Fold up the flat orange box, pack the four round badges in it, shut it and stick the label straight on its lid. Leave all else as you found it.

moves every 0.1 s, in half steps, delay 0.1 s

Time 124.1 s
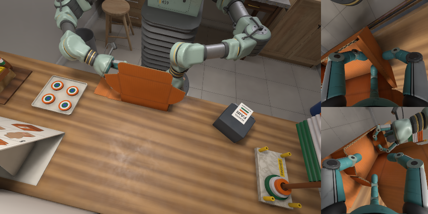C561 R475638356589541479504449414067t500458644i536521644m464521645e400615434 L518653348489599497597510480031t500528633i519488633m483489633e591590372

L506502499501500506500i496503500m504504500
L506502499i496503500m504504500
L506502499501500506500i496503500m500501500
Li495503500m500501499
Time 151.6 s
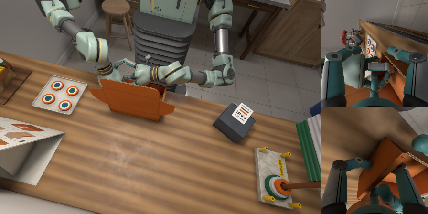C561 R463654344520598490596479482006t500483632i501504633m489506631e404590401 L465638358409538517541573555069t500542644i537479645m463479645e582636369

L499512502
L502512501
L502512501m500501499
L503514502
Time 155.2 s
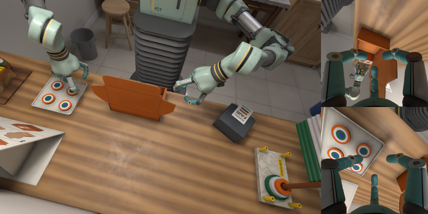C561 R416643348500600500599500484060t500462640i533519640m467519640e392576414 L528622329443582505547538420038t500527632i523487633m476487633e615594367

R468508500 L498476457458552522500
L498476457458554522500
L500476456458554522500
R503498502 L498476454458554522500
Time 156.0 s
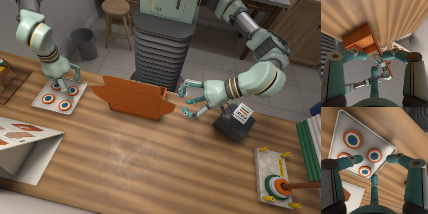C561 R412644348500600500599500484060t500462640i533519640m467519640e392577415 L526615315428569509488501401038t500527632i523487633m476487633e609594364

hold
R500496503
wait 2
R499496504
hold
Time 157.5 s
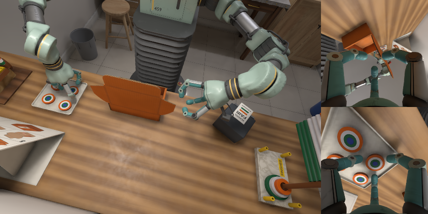C561 R411656348500600501600500499060t500462640i533519640m467519640e391583415 L526615315428569508489500401038t500527632i523487633m476487633e610594364

hold
R500510503
Rm499501501
hold
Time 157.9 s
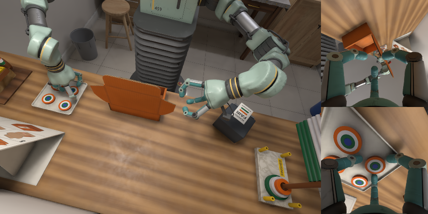C561 R411656348500600500600500499060t500462640i534519640m468518640e391584414 L527615315428569508488500401038t500527632i523487633m476487633e609594364

R500510503t500500501m498501501
Rt500502499i495498496m502499496
Rt500511493i489494493m509495493
R500510503t500512493m510494493
Ri491495496m509495496
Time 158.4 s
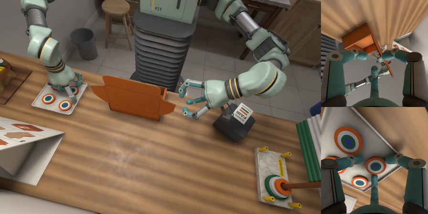C561 R411657348499600500600501499052t500465637i529517636m471517636e391584414 L527615315428569508488500401038t500527632i523487633m476487633e609594364

Rt500502502i501500500m500500501
R502500504t500499504i496498499m504497499
Rt500503502i491495496m509494496
Rt500505500i489494495m511494495
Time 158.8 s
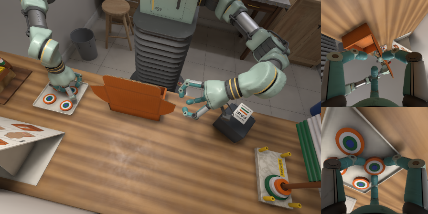C561 R411657348499600500600501499047t500468636i527516634m473516635e391584414 L526615315428569508488500401038t500527632i523487633m476487633e610594364

Rt500507498i489494493m511494492
Rt500508495i490495493
R502504504m511495493
Ri490496495m510496495
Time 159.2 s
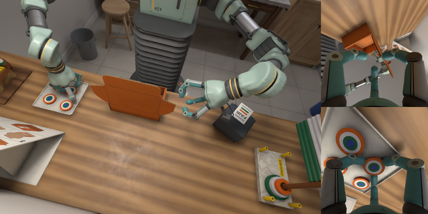C561 R411658348499600500600501499044t500468636i526514632m474514632e391584414 L526615315428569508488500401038t500527632i523487633m476487633e610594364

hold
hold
hold
R502462504
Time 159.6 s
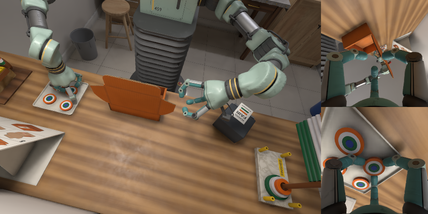C561 R411658348499600500600501499044t500469635i526514632m474514632e391584414 L526615315428569508488500401038t500527632i523487633m476487633e610594364

R509424504500502497500
R535394505498508499500
R571400511500512500500 L502496504
R612426515500518500500e531458470
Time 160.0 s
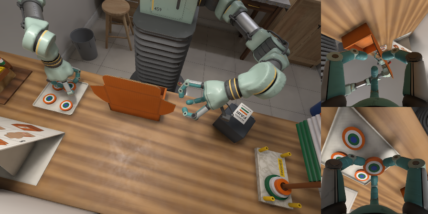C561 R413647348500600500600500498044t500469635i526514632m474515632e391579415 L526615315428569509488500401038t500527632i523487633m476487633e610594364

R640452513500524500500e542470458
R656474508501522498500
R662482497501518498500
R661490484
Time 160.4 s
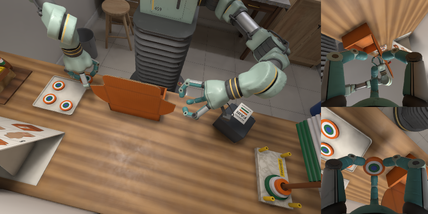C561 R436637350500600500599500485044t500469635i526514632m474515632e398572409 L527615315428569508488500401038t500527632i523487633m476487633e610594364

R661492474500506500500
R658494467
R656494466
R655496465
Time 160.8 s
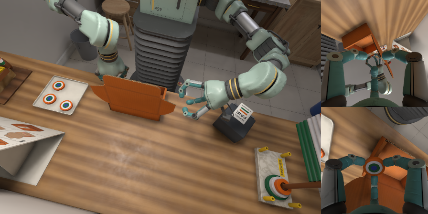C561 R465636345499600500598501480044t500469635i526514632m474515632e415572394 L527615315428569509488500401038t500527632i523487633m476487633e610594364

R649502466i491496497m510495496
R615530473
R573564483
R531592490
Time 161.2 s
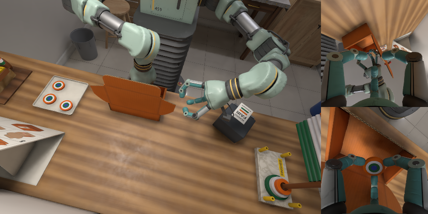C561 R493637338499600501598501480044t500469635i526515633m474515632e439573383 L527615315428569508488500401038t500527632i523487633m476487633e610594364

R508596496
R498574499
R496544502
R499522502
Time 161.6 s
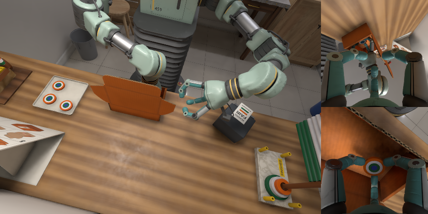C561 R497655336500600501598500480044t500469635i526515633m474515632e443586381 L526615315428569509488500401038t500527632i523487633m476487633e610594364

R499514502
hold
R498502503
hold
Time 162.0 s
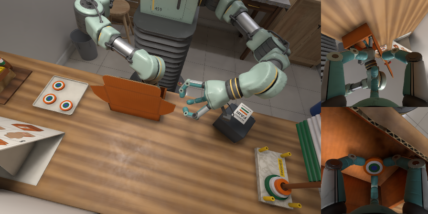C561 R497658336500600500598500480044t500469635i526515633m474515632e443587381 L527615315428569508488500401038t500527632i523487633m476487633e610594364

hold
Rt500508496m509495496
hold
R498498503
hold
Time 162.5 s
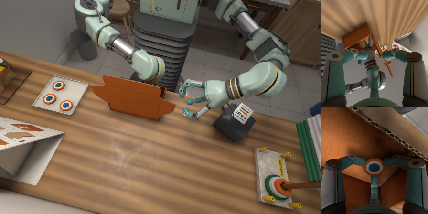C561 R497658336500600500598500480044t500469634i526515633m474515632e443587381 L527615315428569508488500401038t500527632i523487633m476487633e610594364

hold
hold
R498494503t500504498i495497498m505497499
R498492503t500500501i499500500m501500500
R498490503t500498500i501501500m499501500
